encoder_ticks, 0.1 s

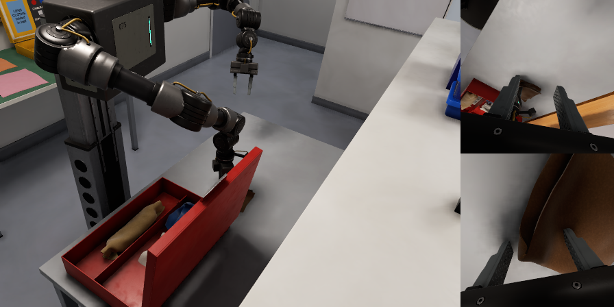R joints 68 -13 -120 62 -60 -10 133, 453 33 14, 4 -4 -100, 59 -81 5, 72. L joints 81 75 -91 129 -61 0 72, 391 340 261, 13 -38 -91, 94 35 -1, 49. Torso joints 888. Base. Camera 802 -933 941, -26 76 -60, 93 37 7
2825,1900,678,2748,1364,1937,3556,72,2967,2904,1010,3515,1356,2043,2870,49,888,0,0,2048

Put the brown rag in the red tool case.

2823,1900,675,2741,1365,1940,3550,66,2967,2902,1011,3513,1355,2043,2871,49,888,0,0,2048
